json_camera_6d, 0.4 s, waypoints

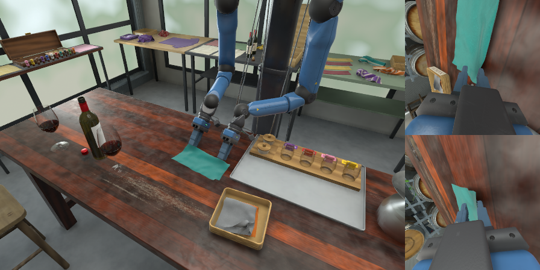R -44 40 1112, -39 92 1, 45 19 87, 24. L 91 99 1029, -40 92 1, 45 18 88, 24. Base. Camera 724, -1 -81 -59
{"right": {"position": [-0.044, 0.040, 1.112], "rotation": [-0.802, -0.348, 0.486, 0.449, 0.186, 0.874], "gripper": 0.024}, "left": {"position": [0.091, 0.099, 1.029], "rotation": [-0.802, -0.351, 0.483, 0.447, 0.184, 0.876], "gripper": 0.024}, "base": [0.000, 0.000, 0.000]}

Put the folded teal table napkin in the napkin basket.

{"right": {"position": [-0.040, 0.013, 1.123], "rotation": [-0.817, -0.349, 0.459, 0.440, 0.136, 0.888], "gripper": 0.029}, "left": {"position": [0.098, 0.076, 1.029], "rotation": [-0.836, -0.348, 0.423, 0.416, 0.099, 0.904], "gripper": 0.031}, "base": [0.000, 0.000, 0.000]}
